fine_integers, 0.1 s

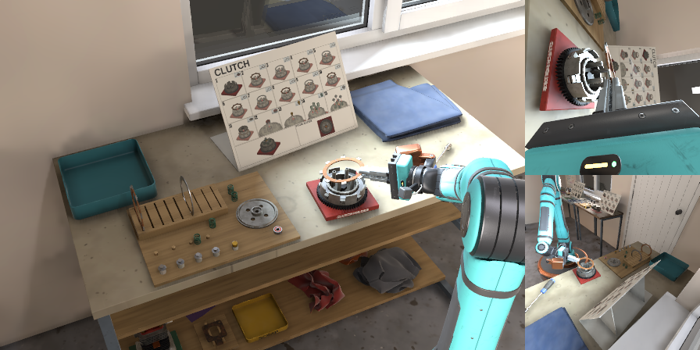R 535 -293 111, 92 33 -20, 19 7 98, 2. Camera -161 671 1103, 57 -50 -65, -68 -74 -2
53498,-29321,11074,11436,16324,13340,204

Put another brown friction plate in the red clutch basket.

53565,-29367,9245,11354,16200,13438,0
